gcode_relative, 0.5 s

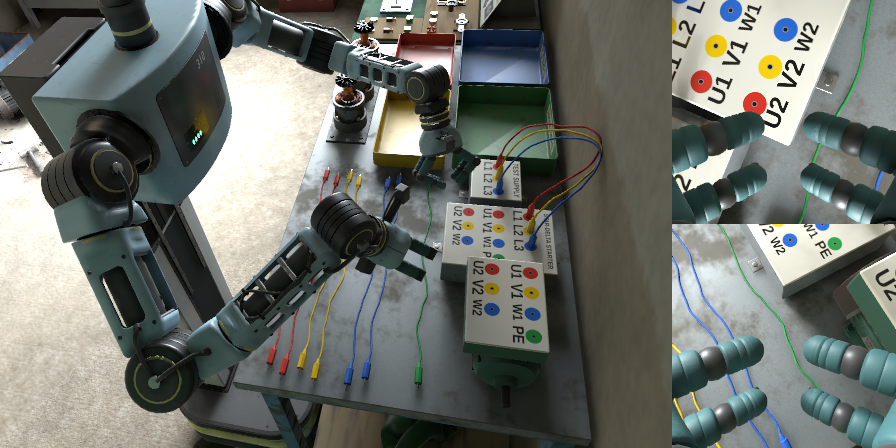R 482 -114 211, 31 49 -82, 88 -48 5, 20, tips 19 -18 109, 19 18 109, -19 18 109, -19 -18 109. L 548 142 118, 29 -41 -86, -92 -38 -13, 20, tips 19 18 109, 19 -18 109, -19 -18 109, -19 18 109. Base. Camera 539 -645 894, -20 63 -75, 97 20 -9

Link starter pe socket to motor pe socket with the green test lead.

T1 G91 G1 X-11.1 Y-14.0 Z-3.3 A-5.1 B1.8 C5.4 S20.2
T2 G91 G1 X-11.4 Y23.5 Z-7.4 A4.6 B2.0 C-3.7 S19.9
